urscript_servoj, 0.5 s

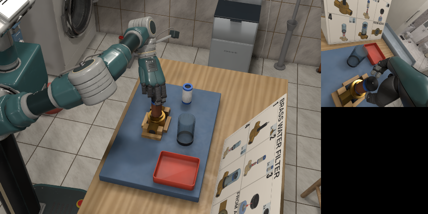R joints 119 -2 -103 84 -81 110 -37, 490 92 168, 1 1 -100, 44 -90 -1, 43, tips 15 18 125, 24 75 126, 6 75 126, -10 40 66, -21 39 59. Torso joints 605. Camera 628 -849 1061, -9 70 -70, 99 15 1
servoj([2.0800, -0.0392, -1.7950, 1.4705, -1.4180, 1.9242, -0.6509])
rq_move(141)
set_thumb([0.015, 0.018, 0.125])
set_index([0.024, 0.075, 0.126])
set_middle([0.006, 0.075, 0.126])
set_ring([-0.010, 0.040, 0.066])
set_little([-0.021, 0.039, 0.059])
set_torso([0.605])

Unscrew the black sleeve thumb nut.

servoj([2.0833, -0.1152, -1.8610, 1.2964, -1.2291, 2.0015, -0.4199])
rq_move(214)
set_thumb([0.016, 0.041, 0.120])
set_index([0.023, 0.060, 0.123])
set_middle([0.006, 0.062, 0.122])
set_ring([-0.010, 0.040, 0.063])
set_little([-0.021, 0.039, 0.058])
